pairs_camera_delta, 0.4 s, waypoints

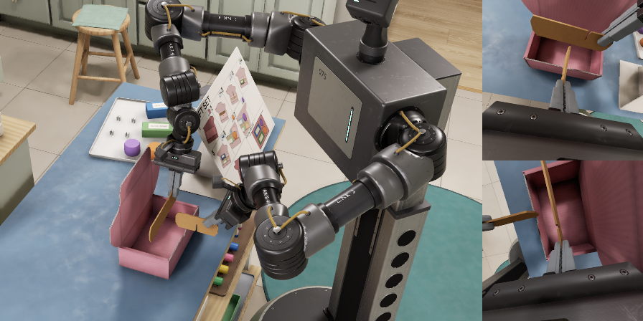R -177 81 1846, -15 91 39, -95 -24 19, 2. L -80 153 1769, -65 45 61, 30 -59 75, 2. Base. Camera 1365, 7 -78 -62

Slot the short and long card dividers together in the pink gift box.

R: position x=-10 y=+37 z=+36 rotation rx=-0.1 ry=+0.1 rz=+0.0 grip=-2 | L: position x=-28 y=-14 z=+17 rotation rx=-0.1 ry=+0.0 rz=+0.0 grip=-2 | base forward=+0 left=+0 turn_left=+0.0
